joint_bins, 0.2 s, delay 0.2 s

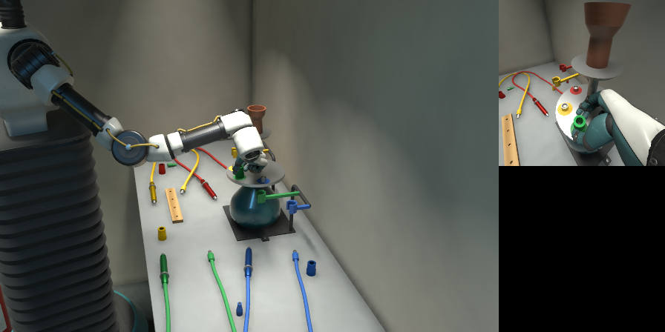R joints 36 38 65 76 -87 -19, 529 -380 221, -19 51 -84, 94 34 0, 28, tips 15 25 124, 24 68 125, 6 68 125, -10 40 66, -21 39 59. Torso joints 432. Base. Camera -152 -1603 922, 45 77 -44, 87 -50 1

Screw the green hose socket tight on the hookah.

124 130 133 130 131 133 56 128 126 128 128 124 128 128 123 128 128 128 128 128 128 128 128 128 128 128
